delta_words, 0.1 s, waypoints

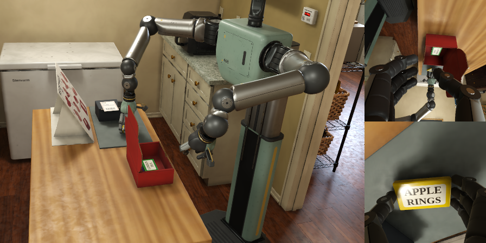R -194 929 1749, 0 100 -1, -15 -1 -99, 91, tips 0 -58 145, 23 51 146, 0 51 146, -23 51 146. L 97 705 1178, -21 77 60, -95 0 -32, 25, tips 0 22 145, 23 -21 147, 0 -20 147, -23 -21 146. Base. Camera 1821, 4 45 89, 100 -9 0

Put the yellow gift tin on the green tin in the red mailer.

R up 75 away 1 ccw 1 close 15t500503500i500499500m500499500r500497500 L away 1 open 1t500501501i500500501m500500501r500500500 B500501500
